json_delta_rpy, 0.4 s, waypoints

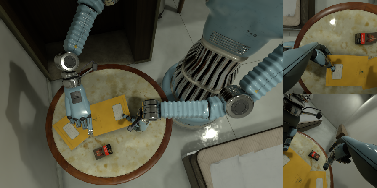R 629 -338 690, 6 -4 -100, 68 73 1, 37, tips 16 47 128, 16 131 128, 7 69 82, -9 63 71, -20 61 62. L 510 -227 557, -3 -90 -44, -1 -44 90, 36, tips 16 -64 129, 25 -119 127, 7 -114 128, -11 -114 122, -28 -117 106. Camera 757 -65 1501, -38 -17 -91, -49 87 4

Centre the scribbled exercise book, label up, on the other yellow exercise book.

{"right": {"position": {"x": -63.1, "y": 36.6, "z": -38.1}, "rotation": {"roll": -5.0, "pitch": -4.9, "yaw": -0.6}, "thumb": {"thumb_x": 0.2, "thumb_y": 0.2, "thumb_z": -0.1}, "index": {"index_x": 0.5, "index_y": 0.2, "index_z": -0.5}, "middle": {"middle_x": 0.1, "middle_y": -0.3, "middle_z": -0.7}, "ring": {"ring_x": -0.7, "ring_y": 0.1, "ring_z": 0.1}, "little": {"little_x": 0.8, "little_y": 0.1, "little_z": -0.1}}, "left": {"position": {"x": -0.2, "y": 14.5, "z": 0.9}, "rotation": {"roll": 0.4, "pitch": -0.7, "yaw": 0.1}, "grip": 0.31, "thumb": {"thumb_x": 0.2, "thumb_y": -1.3, "thumb_z": -2.2}, "index": {"index_x": -0.3, "index_y": 5.5, "index_z": -0.1}, "middle": {"middle_x": -0.1, "middle_y": -0.1, "middle_z": -0.5}, "ring": {"ring_x": 0.0, "ring_y": -0.2, "ring_z": -0.2}, "little": {"little_x": 0.0, "little_y": -0.5, "little_z": -0.1}}}
